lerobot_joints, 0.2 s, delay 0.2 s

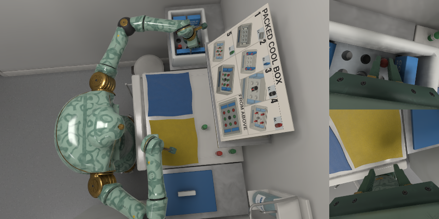R joints 141 31 -86 122 -92 113 -124, 377 -89 152, 0 0 -100, 0 -100 0, 50. L joints 127 69 -100 85 -117 84 -6, 646 479 76, 48 1 -88, 3 -100 0, 20. Torso joints 152. Base. Camera 423 -138 1277, 1 21 -98, 100 -5 0
{"right_j1.pos": 141.2, "right_j2.pos": 30.9, "right_j3.pos": -85.7, "right_j4.pos": 122.4, "right_j5.pos": -91.8, "right_j6.pos": 112.8, "right_j7.pos": -123.7, "right_grip.pos": 45, "left_j1.pos": 127.3, "left_j2.pos": 69.4, "left_j3.pos": -100.3, "left_j4.pos": 84.9, "left_j5.pos": -116.7, "left_j6.pos": 83.9, "left_j7.pos": -6.2, "left_grip.pos": 18, "t1.pos": 152.1, "forward.pos": 0.0, "left.pos": 0.0, "turn_left.pos": 0.0}

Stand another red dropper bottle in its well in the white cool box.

{"right_j1.pos": 141.2, "right_j2.pos": 30.9, "right_j3.pos": -85.7, "right_j4.pos": 122.4, "right_j5.pos": -91.8, "right_j6.pos": 112.8, "right_j7.pos": -123.7, "right_grip.pos": 45, "left_j1.pos": 127.1, "left_j2.pos": 69.4, "left_j3.pos": -100.3, "left_j4.pos": 84.8, "left_j5.pos": -116.6, "left_j6.pos": 83.6, "left_j7.pos": -6.1, "left_grip.pos": 31, "t1.pos": 152.0, "forward.pos": 0.1, "left.pos": 0.1, "turn_left.pos": 0.0}
